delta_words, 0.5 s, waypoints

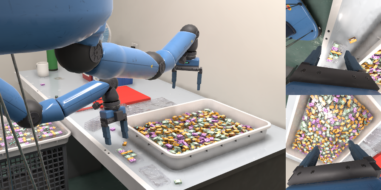R 192 413 1356, 0 100 0, -98 0 20, 94. L -94 584 1189, 15 98 -15, 74 0 68, 75. Camera 1410, 0 32 95, 100 -2 0

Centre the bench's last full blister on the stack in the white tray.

R right 0 L right 44 up 2 near 28 tipaway 2 cw 9 tipleft 1
